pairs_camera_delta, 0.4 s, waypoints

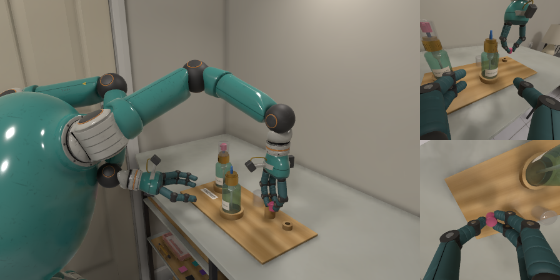R 170 169 834, 0 94 33, -27 -32 91, 9, tips 0 -14 145, 12 14 146, -12 11 147. L -54 143 908, 98 19 11, 4 34 -94, 83, tips 0 51 146, 12 -49 146, -12 -50 146. Camera 533, -1 -94 -33

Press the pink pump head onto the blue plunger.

R: position x=-48 y=-81 z=+11 rotation rx=+0.0 ry=-8.9 rz=-3.2 grip=-9 thumb thumb_x=+0 thumb_y=+15 thumb_z=-7 index index_x=+0 index_y=-12 index_z=-4 middle middle_x=+0 middle_y=-12 middle_z=-5 | L: position x=+0 y=+0 z=+0 grip=+1 thumb thumb_x=+0 thumb_y=+0 thumb_z=+0 index index_x=+0 index_y=+0 index_z=+0 middle middle_x=+0 middle_y=+0 middle_z=+0
